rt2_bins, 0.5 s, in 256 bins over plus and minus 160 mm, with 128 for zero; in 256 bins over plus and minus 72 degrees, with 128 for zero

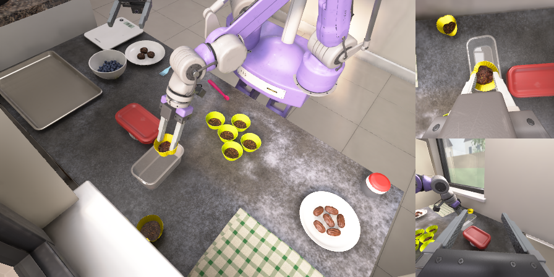R 407 -291 1053, 81 58 -12, 57 -82 -6, 80. L 538 -7 866, 37 0 -93, 2 -100 0, 39. Camera 809 326 1480, -48 -34 -81, -65 76 7

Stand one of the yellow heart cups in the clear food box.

0 128 128 128 128 128 128 0 128 127 105 128 128 128 120
